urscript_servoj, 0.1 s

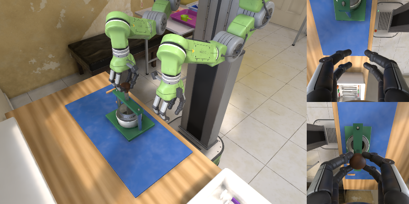R joints -25 -12 71 56 114 155 138, 460 -17 226, 0 0 -100, 100 3 0, 19, tips 19 -18 145, 18 17 145, -18 18 145, -18 -19 146. L joints 1 -37 83 68 63 -151 62, 419 201 214, 0 0 -100, -100 1 0, 30, tips 19 23 147, 18 -23 147, -18 -23 147, -18 23 146. Torso joints 795. Base. Camera 813 587 770, -47 -57 -68, -77 64 0
servoj([-0.4442, -0.2053, 1.2388, 0.9758, 1.9957, 2.6984, 2.4052]) # right
rq_move(216) # right
set_thumb([0.019, -0.018, 0.145]) # right
set_index([0.018, 0.017, 0.145]) # right
set_middle([-0.018, 0.018, 0.145]) # right
set_ring([-0.018, -0.019, 0.146]) # right
servoj([0.0111, -0.6475, 1.4435, 1.1942, 1.1031, -2.6420, 1.0830]) # left
rq_move(194) # left
set_thumb([0.019, 0.023, 0.147]) # left
set_index([0.018, -0.023, 0.147]) # left
set_middle([-0.018, -0.023, 0.147]) # left
set_ring([-0.018, 0.023, 0.146]) # left
set_torso([0.795])
set_base([0.000, 0.000, 0.0000])

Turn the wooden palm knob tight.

servoj([-0.4472, -0.1862, 1.1801, 1.0389, 1.9433, 2.7539, 2.6135]) # right
rq_move(212) # right
set_thumb([0.019, -0.019, 0.145]) # right
set_index([0.018, 0.018, 0.145]) # right
set_middle([-0.018, 0.019, 0.145]) # right
set_ring([-0.018, -0.020, 0.146]) # right
set_thumb([0.019, 0.023, 0.146]) # left
set_base([0.000, 0.000, 0.0001])
